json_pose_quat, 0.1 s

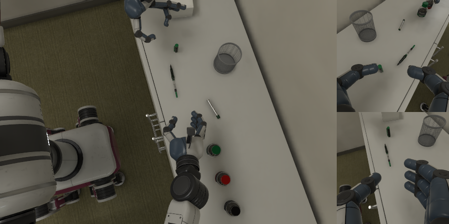R 586 -39 154, 22 79 -57, 96 -27 0, 40, tips 0 -30 145, 23 28 146, 0 28 147, -23 28 146. L 597 261 155, 45 -69 -57, -85 -53 -3, 45, tips 0 32 129, 23 -102 129, 0 -31 131, -23 -102 129. Camera 505 -141 918, 5 18 -98, 96 -27 0
{"right": {"position": [0.586, -0.039, 0.154], "rotation": [0.280, -0.706, -0.537, -0.367], "gripper": 0.040, "thumb": [0.000, -0.030, 0.145], "index": [0.023, 0.028, 0.146], "middle": [0.000, 0.028, 0.147], "ring": [-0.023, 0.028, 0.146]}, "left": {"position": [0.597, 0.261, 0.155], "rotation": [0.213, 0.772, -0.437, 0.409], "gripper": 0.045, "thumb": [0.000, 0.032, 0.129], "index": [0.023, -0.102, 0.129], "middle": [0.000, -0.031, 0.131], "ring": [-0.023, -0.102, 0.129]}}

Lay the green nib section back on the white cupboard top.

{"right": {"position": [0.587, -0.039, 0.154], "gripper": 0.041, "index": [0.023, 0.027, 0.146], "middle": [0.000, 0.029, 0.147], "ring": [-0.023, 0.027, 0.146]}, "left": {"position": [0.595, 0.268, 0.161], "rotation": [0.227, 0.769, -0.407, 0.437]}}
